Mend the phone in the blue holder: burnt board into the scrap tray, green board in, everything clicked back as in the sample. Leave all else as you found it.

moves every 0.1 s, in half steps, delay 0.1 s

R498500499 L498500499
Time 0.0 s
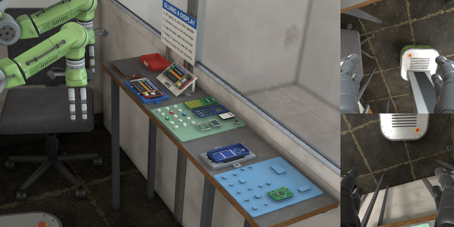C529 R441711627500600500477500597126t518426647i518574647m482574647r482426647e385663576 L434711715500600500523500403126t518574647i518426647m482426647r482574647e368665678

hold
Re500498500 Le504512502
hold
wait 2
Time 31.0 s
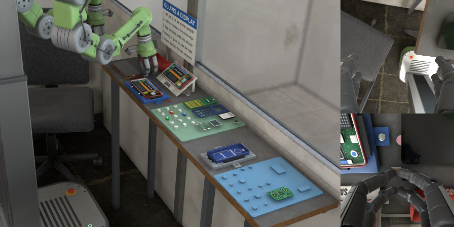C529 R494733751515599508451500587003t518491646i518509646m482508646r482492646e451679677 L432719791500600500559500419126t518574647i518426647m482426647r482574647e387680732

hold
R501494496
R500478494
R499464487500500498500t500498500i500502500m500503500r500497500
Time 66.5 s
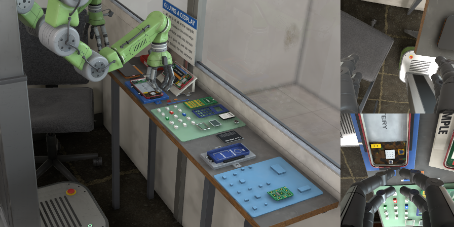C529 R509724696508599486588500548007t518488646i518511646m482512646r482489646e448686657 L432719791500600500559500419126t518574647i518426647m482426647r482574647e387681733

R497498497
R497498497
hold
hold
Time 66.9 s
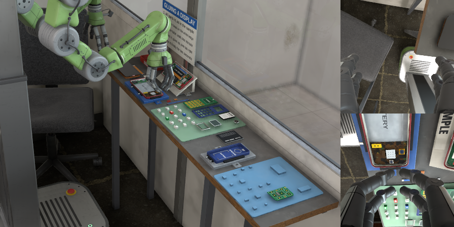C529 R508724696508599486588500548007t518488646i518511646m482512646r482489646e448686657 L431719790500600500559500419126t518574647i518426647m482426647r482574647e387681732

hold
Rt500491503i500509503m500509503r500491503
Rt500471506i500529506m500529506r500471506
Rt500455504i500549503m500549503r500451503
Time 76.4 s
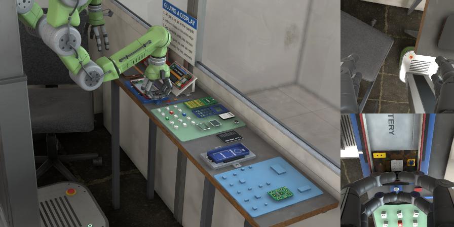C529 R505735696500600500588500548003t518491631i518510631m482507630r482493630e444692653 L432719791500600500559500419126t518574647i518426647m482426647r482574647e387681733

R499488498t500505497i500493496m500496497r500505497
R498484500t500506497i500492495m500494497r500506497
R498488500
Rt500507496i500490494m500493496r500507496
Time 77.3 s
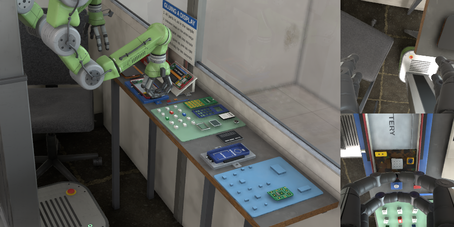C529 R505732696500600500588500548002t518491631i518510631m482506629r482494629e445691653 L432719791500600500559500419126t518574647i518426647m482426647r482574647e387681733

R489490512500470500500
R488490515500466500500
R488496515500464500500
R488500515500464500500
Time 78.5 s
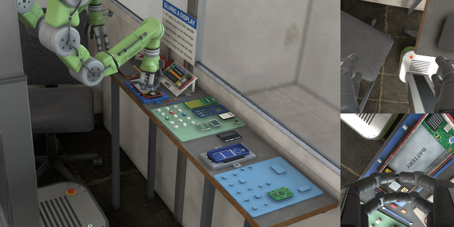C529 R498731706500600500530500595002t518491631i518510631m482506629r482494629e444689655 L432719791500600500559500419126t518574647i518426647m482426647r482574647e387681733

R486500515500464500500
R486498515502464500500
R485498517502464500500
R488500515500466500500
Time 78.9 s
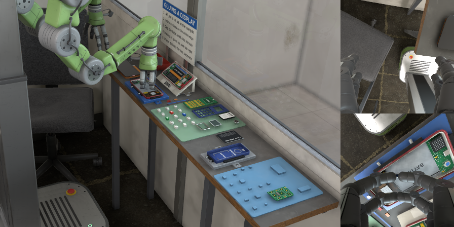C529 R495731710500600500500500600002t518491631i518510631m482506629r482494629e444688656 L432719791500600500559500419126t518574647i518426647m482426647r482574647e387681733

R488500515500466500500
R488498515500464500500
R488498515500464500500
R486502515500464500500
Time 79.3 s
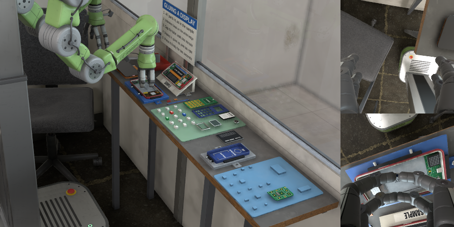C529 R493731714500600500473500596002t518491631i518510631m482506629r482494629e444688657 L432719791500600500559500419126t518574647i518426647m482426647r482574647e387681733

R488506515500464500500
R490514514500470500500
R492520508502478500500
R495518503
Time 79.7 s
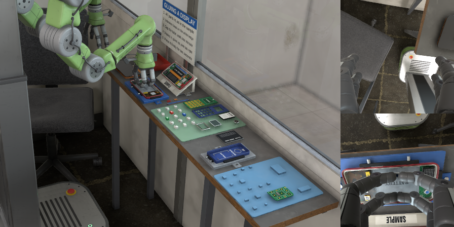C529 R491733717500600500454500589002t518491631i518510631m482506629r482494629e444688658 L432719791500600500559500419126t518574647i518426647m482426647r482574647e387681733

R498508500t500506497i500491495m500494497r500506497
R498502500500500500500t500502499i500497498m500498499r500502499
R499498498t500499500i500501500m500501500r500499500
Rt500498500
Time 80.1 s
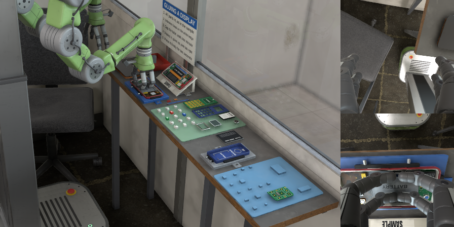C529 R490735717500600500451500587003t518491631i518510631m482506630r482494629e444688658 L432719791500600500559500419126t518574647i518426647m482426647r482574647e387681733

Rt500497500i500503500m500502500r500498500
Rt500497500m500504500r500497500
Rr500496501
Rm500503501
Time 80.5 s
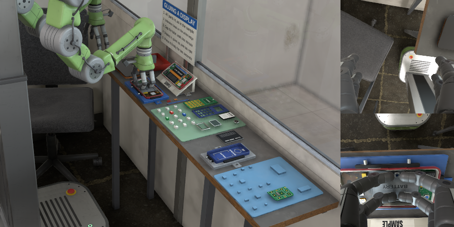C529 R490735717500600500451500587009t518488631i518512631m482510630r482490630e444688658 L432719791500600500559500419126t518574647i518426647m482426647r482574647e387681733

Rm500502501
hold
Ri500499499
R500498500
hold
R500500500
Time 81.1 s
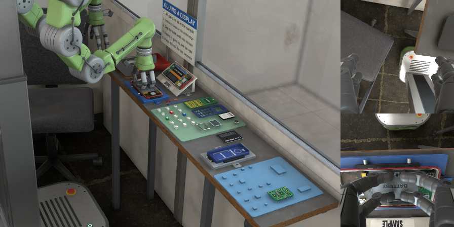C529 R490735717500600500451500587009t518488631i518512630m482512631r482489630e444688658 L432719791500600500559500419126t518574647i518426647m482426647r482574647e387681733

hold
hold
hold
R502482492500500498500
R506470483503500495500t500501499
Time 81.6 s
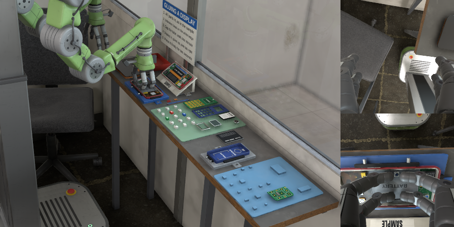C529 R490735717500600500451500587008t518487631i518512630m482512631r482489630e444688658 L432719791500600500559500419126t518574647i518426647m482426647r482574647e387681733

R515476465504500491500
R522492448505500487500t500501500
R523500450507500487500
R518504461507500489500
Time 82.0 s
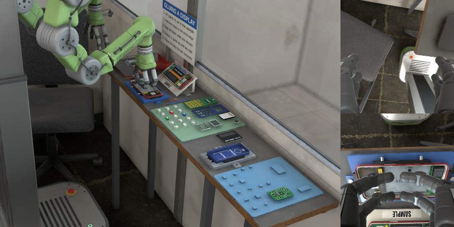C529 R495731709507600504451500587008t518488631i518512630m482512631r482489630e439689651 L432719791500600500559500419126t518574647i518426647m482426647r482574647e387681733

R510504478
hold
hold
hold
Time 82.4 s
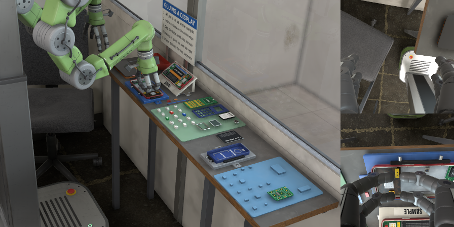C529 R497732706511599507451499587007t518489631i518512630m482512631r482489630e438690649 L432719790500600500559500419126t518574647i518426647m482426647r482574647e387681733

R496506499
R497512497
R499512498
R500508500
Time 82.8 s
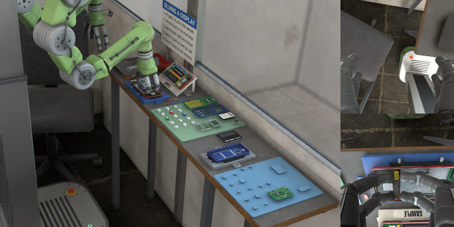C529 R496733706511599506451500587007t518489631i518512630m482512631r482489630e437690648 L432719791500600500559500419126t518574647i518426647m482426647r482574647e387681733

R498506500
hold
hold
Rt500503500i500498500m500497500r500502500
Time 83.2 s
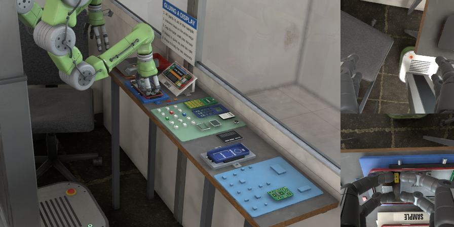C529 R496735706511599506451500587007t518489631i518512630m482512631r482489630e437690648 L432719791500600500559500419126t518574647i518426647m482426647r482574647e387681733

Rt500505500i500495500m500495500r500505500
Rt500505500m500495500
Rt500499500i500495500m500495500r500505500
Rt500501498i500499499m500499499r500501499
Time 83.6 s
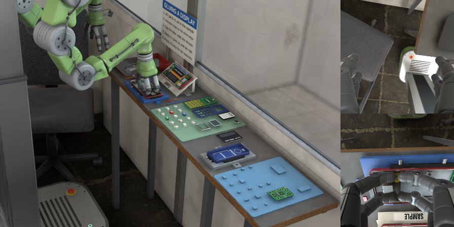C529 R496734706511599506451500587002t518491632i518509631m482507631r482492631e437690648 L432719790500600500559500419126t518574647i518426647m482426647r482574647e387681733

R500502500498500500500t500503497i500496497m500497497r500503497
Rt500506497i500494496m500494496r500506496
R499504498t500506497i500492496m500493496r500507496
R499508498
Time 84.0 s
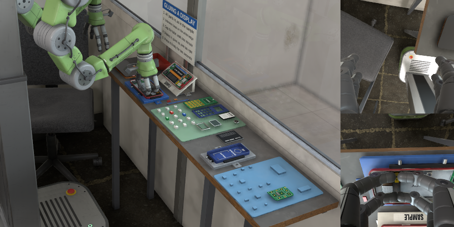C529 R496735706511599505451501587002t518491631i518509630m482506629r482494629e438690649 L432719791500600500559500419126t518574647i518426647m482426647r482574647e387681733

hold
R499508498
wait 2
Rt500510494i500486491m500488492r500512492
Rt500515490i500478484m500481485r500519486
Rt500517488i500476482m500478483r500521483
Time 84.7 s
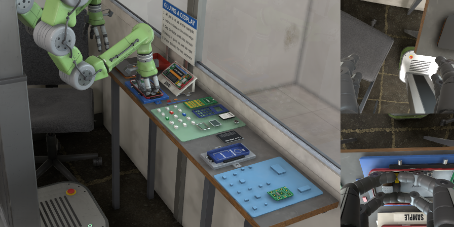C529 R496735706511599505451500587002t518491630i518509630m482505629r482495629e438690649 L431719790500600500559500419126t518574647i518426647m482426647r482574647e387681733

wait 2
R499506498
R498502500
R498498500
hold
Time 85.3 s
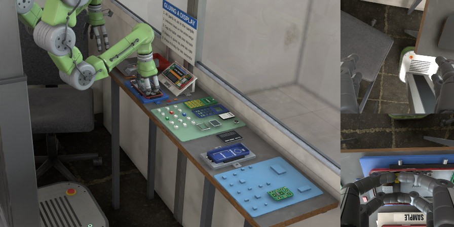C529 R496735706511599505451501587002t518491631i518509630m482505629r482495628e438690649 L432719791500600500559500419126t518574647i518426647m482426647r482574647e387681733

hold
hold
R500488498t500514489i500478483m500482486r500518487
R502482499t500513491i500480485m500484488r500516489
R500492498t500512491i500481486m500485489r500515490
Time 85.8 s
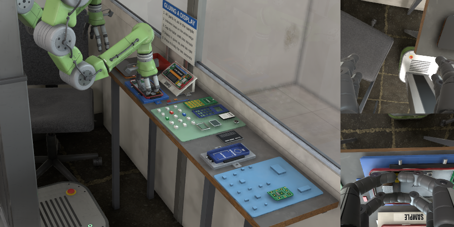C529 R497734706511599505451501587001t518492631i518509631m482505629r482495628e438690649 L432719791500600500559500419126t518574647i518426647m482426647r482574647e387681733

R496508499t500511492i500482487m500486491r500514491
R496508499i500483488m500487491r500513492
Rt500510493i500484489m500487492
Rm500488492r500512493
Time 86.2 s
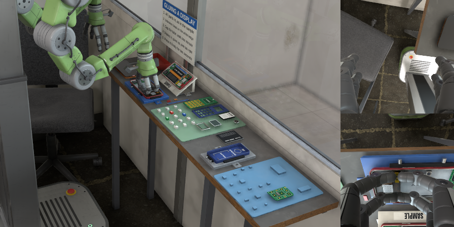C529 R497734706511599505451501587001t518492631i518509631m482505629r482495629e438690649 L432719791500600500559500419126t518574647i518426647m482426647r482574647e387681733

hold
R498500500t500507495i500488492m500491494r500509495
Rt500503498i500496497m500497498r500503498
Rt500499500i500501500m500501500r500499500
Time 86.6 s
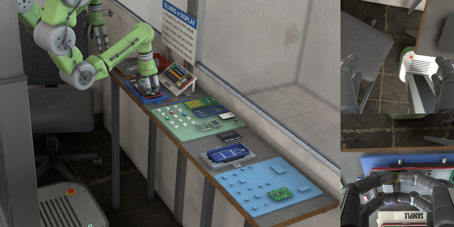C529 R497734706511599505451501587001t518491631i518509631m482505629r482495629e438690649 L432719791500600500559500419126t518574647i518426647m482426647r482574647e387681733

R499500498
Rt500498500i500503501m500501500r500499500
Rt500497500i500502500m500503500r500498500
Rt500498500r500497501
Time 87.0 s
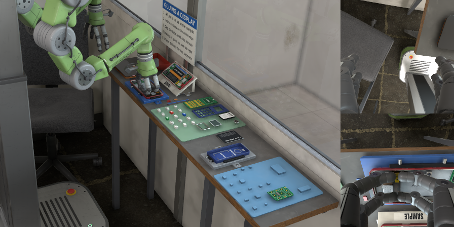C529 R497734706511599505451500587003t518490631i518510631m482507630r482493629e438690649 L432719791500600500559500419126t518574647i518426647m482426647r482574647e387681733

Rm500503501
Rr500498501
R502500500
R505500503t500504499i500497500m500498500r500502500
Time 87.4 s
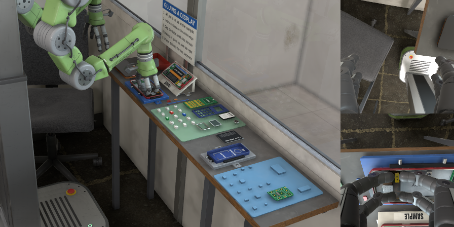C529 R497734706511599505451501587007t518488631i518511631m482510630r482490630e438690649 L432719791500600500559500419126t518574647i518426647m482426647r482574647e387681733

Rt500506499i500495500m500495500r500505500
R502500500i500495500
Rt500499500i500499500m500495500r500504500
Rt500502498i500496497m500498498r500502498
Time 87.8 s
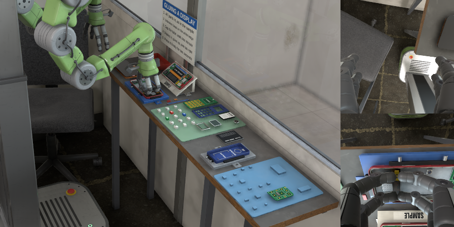C529 R498734706511599505451500587002t518491631i518509631m482507631r482493631e438690649 L432719790500600500559500419126t518574647i518426647m482426647r482574647e387681733

Rt500505496i500492494m500494495r500506495
Rt500507495i500489493m500492493r500509493
Rt500507496r500508495
hold
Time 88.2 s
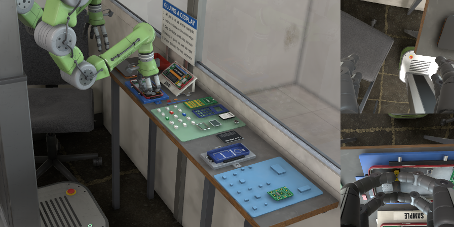C529 R498735706511599505451501587002t518491630i518509631m482506629r482494629e438690649 L432719791500600500559500419126t518574647i518426647m482426647r482574647e387681733

hold
hold
R499498498
R499494498
R498488500
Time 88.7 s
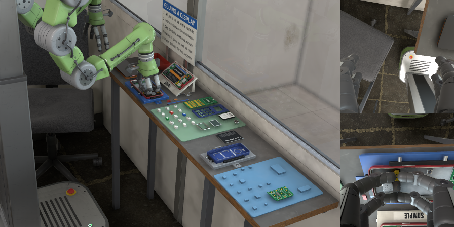C529 R497734706511599505451501587002t518491631i518509631m482506629r482494629e438690649 L432719791500600500559500419126t518574647i518426647m482426647r482574647e387681733

R498484500
R500488500
hold
hold
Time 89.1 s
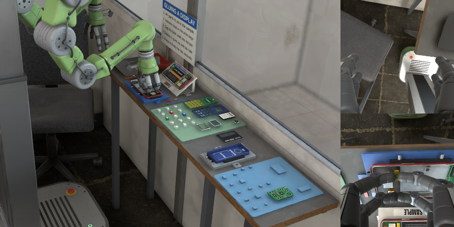C529 R497732706511599505451500587002t518491631i518509631m482506629r482494629e439690650 L432719791500600500559500419126t518574647i518426647m482426647r482574647e387681733

R499498498
R498498501
R494496515
R490494531
R489496545
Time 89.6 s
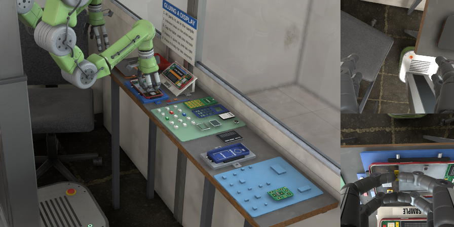C529 R497732708511599505451501587002t518491631i518509631m482506629r482494629e439690650 L432719790500600500559500419126t518574647i518426647m482426647r482574647e387681733

R487502550
R488512540
R492518523
R496516509
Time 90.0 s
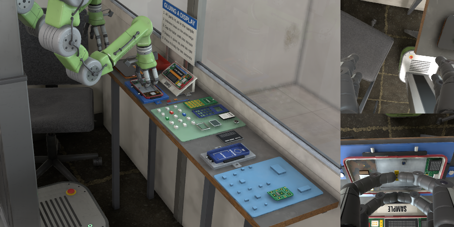C529 R495733718511599505451501587002t518491631i518509631m482506629r482494629e442690656 L432719791500600500559500419126t518574647i518426647m482426647r482574647e387681733

R498510501t500505497i500492496m500494497r500506497
R499502498t500502499i500497499m500498499r500502499
Rt500499500i500501500m500501500r500499500
Rt500498500
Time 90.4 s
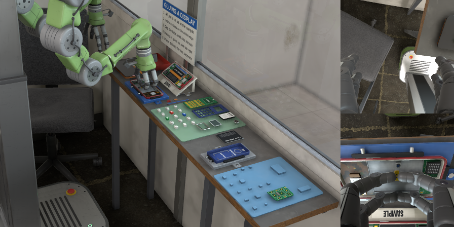C529 R494735719511599505451501587002t518491631i518509631m482506629r482494629e442690656 L432719791500600500559500419126t518574647i518426647m482426647r482574647e387681733

Rt500497500i500503500m500502500r500498500
Rm500503500r500497500
Rt500499500i500502500m500503501r500497501
Rm500503501r500497501
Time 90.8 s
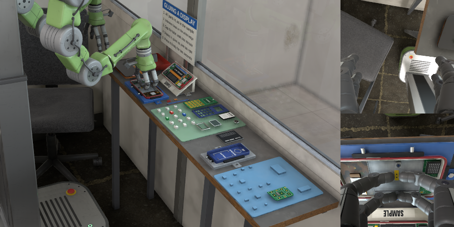C529 R494735719511599505451501587006t518489631i518511631m482508630r482492629e442690656 L432719791500600500559500419126t518574647i518426647m482426647r482574647e387681733

hold
R500496498
R503484497
R508472492t500498500i500502500m500502500r500497500
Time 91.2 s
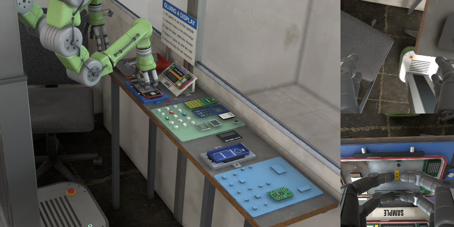C529 R495734719511599506451500587007t518488631i518512631m482511630r482489630e442690656 L432719791500600500559500419126t518574647i518426647m482426647r482574647e387681733

R523476481503500497500
R540488471m500502500
R548498465501500496500
R548500467501500494500
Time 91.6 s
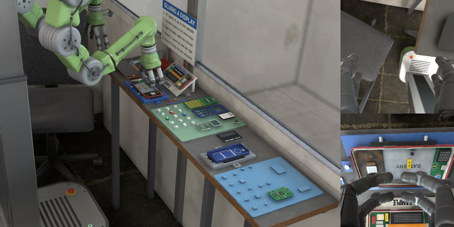C529 R501730714512599507451500587011t518487631i518513631m482513630r482486630e443689655 L431719791500600500559500419126t518574647i518426647m482426647r482574647e387681733

R538502473
R528504480503500497500
R515502489
R503500495
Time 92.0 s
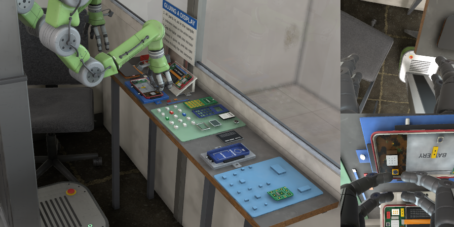C529 R509731709515599509451500587011t518486631i518513631m482513631r482486630e444690654 L432719791500600500559500419126t518574647i518426647m482426647r482574647e387681733

hold
hold
R498506500
R498512500
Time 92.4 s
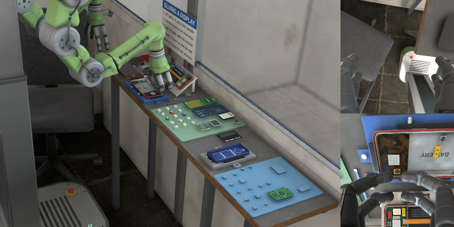C529 R509731709515598509451500587011t518486631i518513631m482513631r482486630e444690654 L432719791500600500559500419126t518574647i518426647m482426647r482574647e387681733

R498512500498502500500
R498508500
R498504500500500500500
R499502498
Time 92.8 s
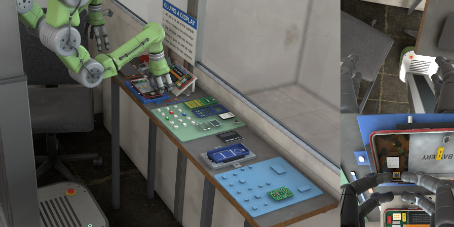C529 R509734709515599508452501588011t518486631i518513631m482513631r482486630e444690654 L432719791500600500559500419126t518574647i518426647m482426647r482574647e387681733

hold
hold
Rt500503500i500497500m500497500r500502500
Rt500506500i500495500m500495500r500505500
Ri500495500m500495500
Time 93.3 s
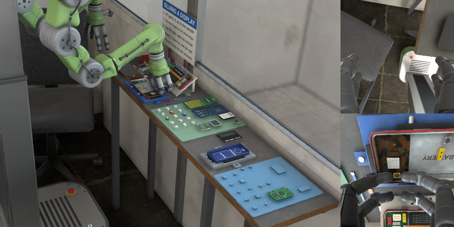C529 R509734709515599508452501587010t518487631i518513631m482513631r482487630e444690654 L432719791500600500559500419126t518574647i518426647m482426647r482574647e387681733

Rt500502500i500494499m500495500r500505500
Rt500499499i500499499m500495500r500505500
Rm500496500r500505500
Rt500502499i500496498m500498499r500501499
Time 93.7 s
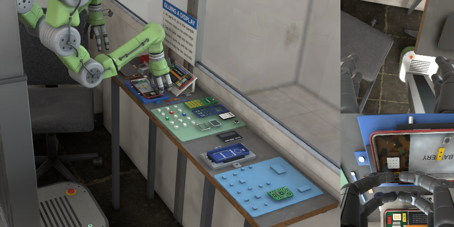C529 R509734709515599508452500587006t518489631i518510631m482507631r482493631e444690654 L432719791500600500559500419126t518574647i518426647m482426647r482574647e387681733

Rt500505497i500493496m500496496r500504496
Rt500507496i500490494m500493494r500507494
hold
Rr500506496
Rm500494497r500506497
R498500500
R498504500
R499508498
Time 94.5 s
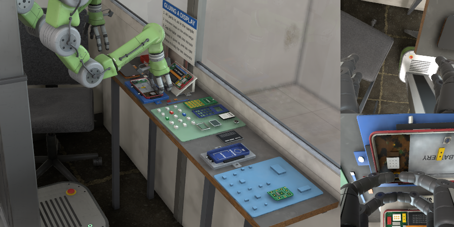C529 R509734709515599508452501587005t518489631i518510631m482506629r482494629e444690654 L432719791500600500559500419126t518574647i518426647m482426647r482574647e387681733

R499510498
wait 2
Rt500510495i500484492m500489493r500511493
Rt500515491i500477485m500482486r500518487
Rt500516490i500475483m500480485r500520485
Rr500519486
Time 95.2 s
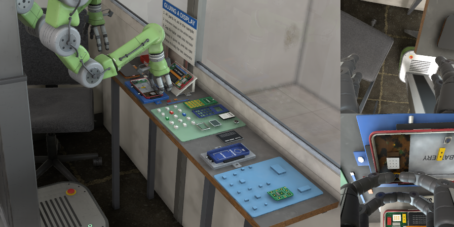C529 R509734709515599508452500587005t518489630i518511631m482505629r482494628e444690654 L431719790500600500559500419126t518574647i518426647m482426647r482574647e387681733

hold
Rt500516489
R499506498
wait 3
R499502498
R498498500
hold
hold
